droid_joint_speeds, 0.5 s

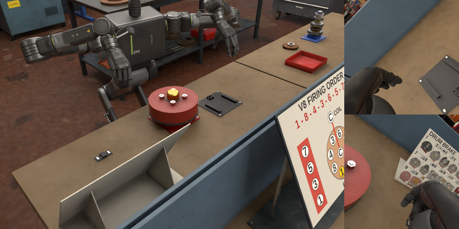R joints 128 69 -93 128 84 -86 60, 418 -262 1042, -1 0 -100, 100 -2 -1, 40, tips 15 9 124, 14 84 125, 6 44 74, -10 40 66, -21 39 60. L joints 93 64 -51 128 77 -102 57, 420 259 1043, -1 1 -100, -100 -1 1, 96, tips 15 12 123, 21 -102 125, 4 -106 125, -12 -107 121, -27 -101 104. Torso joints 214. Base. Camera 1424 -686 1639, -69 44 -58, 56 83 -3

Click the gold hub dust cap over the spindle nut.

done
